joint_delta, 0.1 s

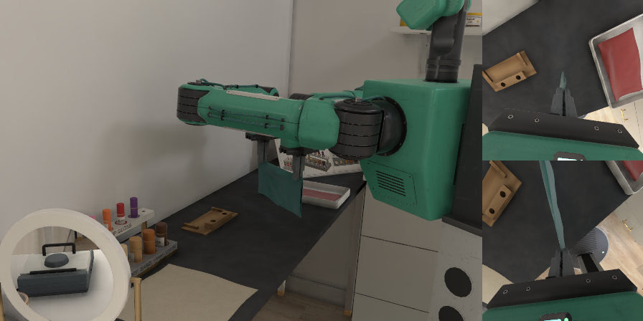R joints 88 -3 -88 104 -92 92 -69, 382 154 176, 0 0 -100, -6 -100 0, 3. L joints 94 36 -95 101 93 -87 61, 585 145 175, 0 0 -100, -6 -100 0, 3. Torso joints 602. Base. Camera -641 972 567, 83 -50 -26, -51 -86 3

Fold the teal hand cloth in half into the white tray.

R500500500500500500500502 L500500500500500500500502
